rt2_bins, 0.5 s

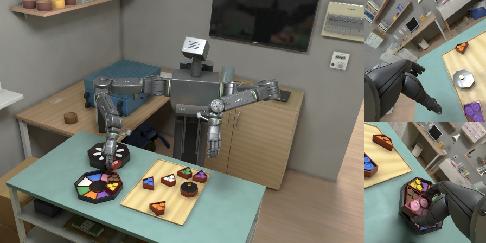R 508 -380 99, 0 0 -100, 100 -8 -1, 49, tips 13 9 104, 19 71 105, 5 71 105, -9 35 47, -19 35 43. L 529 91 235, 0 0 -100, -100 0 0, 81, tips 13 10 103, 18 -89 104, 3 -90 105, -11 -90 102, -24 -88 86. Base. Camera 1939 -6 1143, -88 -3 -48, -6 100 6

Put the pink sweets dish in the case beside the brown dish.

0 134 111 115 128 127 101 146 128 128 128 128 128 128 128 128 128 128 128 128 128 128 128 128 128 128 128 128 128 0 128 128 128 128 128 128 128 128 128 128 128 128 128 128 128 128 128 128
